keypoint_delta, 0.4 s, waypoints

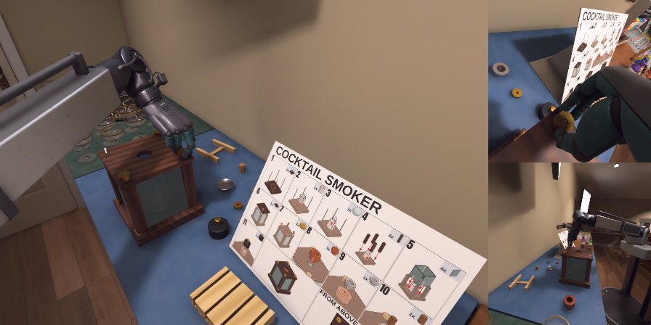R -168 376 613, 0 100 2, 87 1 -50, 20, tips 14 30 122, 24 65 122, 6 64 122, -8 29 65, -17 31 56. Base. Camera 1457, -1 56 83, 100 2 0

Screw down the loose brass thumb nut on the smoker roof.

R500500501517500495486500503t503518494i499493498m500494498r500500499l501500501 B500500500
